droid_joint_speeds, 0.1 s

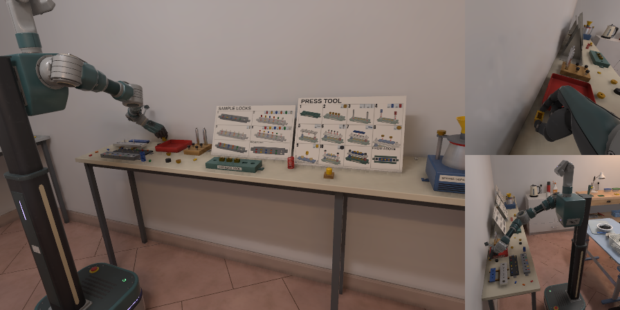R joints 68 1 -101 48 -143 86 -20, 683 -38 45, 47 0 -88, 2 -100 1, 6, tips 15 33 124, 15 65 125, 7 44 67, -10 40 60, -21 39 54. Torso joints 772. Base. Camera -666 -1184 457, 85 43 -31, 42 -90 -8

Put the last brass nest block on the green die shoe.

[0.26, 0.76, 0.03, 1.17, 0.07, 0.37, 0.14, 1.00, 0.000, 0.000, 0.000, 0.000, 0.000, 0.000, 0.000, 0.000, -0.017, 0.001, 0.009, -0.025, -0.003, 0.013, -0.020, -0.001, 0.000, 0.000, 0.00]
